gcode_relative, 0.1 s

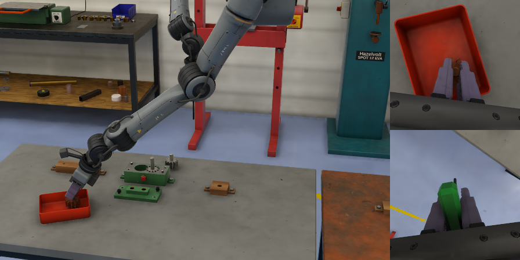R 225 -208 221, 0 0 -100, 85 52 0, 22. L 610 254 58, 52 -9 -85, -17 -99 0, 13. Base. Camera 165 1769 971, 3 -91 -41, -100 -3 0

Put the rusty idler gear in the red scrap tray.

T1 G91 G1 X0.0 Y0.0 Z0.0 A0.0 B0.0 C0.0 S0.4
T2 G91 G1 X0.0 Y0.0 Z0.0 A0.0 B0.0 C0.0 S50.2
